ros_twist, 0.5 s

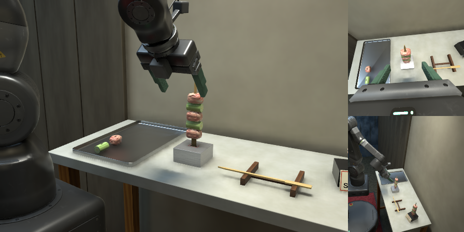R 374 -154 188, 63 8 -77, 12 -99 0, 86. Camera -230 -580 332, 77 57 -27, 60 -80 0

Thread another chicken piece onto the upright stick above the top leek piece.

twist: {linear: {x: -0.087, y: -0.009, z: 0.039}, angular: {x: -0.01, y: 0.00, z: 0.00}}
gripper: {position: 0.110}
